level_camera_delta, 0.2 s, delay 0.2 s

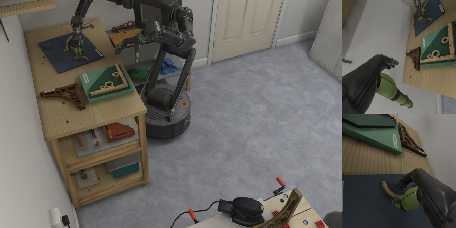R -627 1324 1926, 0 100 0, -9 0 -100, 22, tips 15 28 124, 24 65 125, 6 65 125, -10 40 66, -21 39 60. L -225 1009 1440, -32 91 -28, 85 14 -51, 96, tips 15 12 123, 21 -106 124, 4 -106 125, -13 -107 122, -28 -104 102. Base. Camera 1370, 0 71 71, 100 0 0

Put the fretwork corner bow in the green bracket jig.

R501506500500500500501t500500501i500500500m500500500r500500501l500500500 L500500501 B500500500
